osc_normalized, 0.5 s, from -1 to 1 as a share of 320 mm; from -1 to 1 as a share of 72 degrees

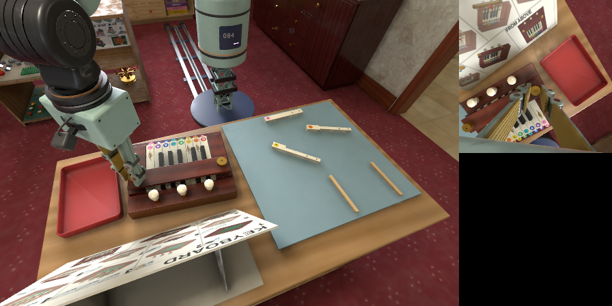R 888 -537 869, 0 0 -100, -69 -73 0, 26. Camera 1247 -414 1332, -58 23 -78, 33 94 2

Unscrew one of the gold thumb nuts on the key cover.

[-0.002, 0.001, 0.003, 0.000, 0.000, -0.139, 0.57]
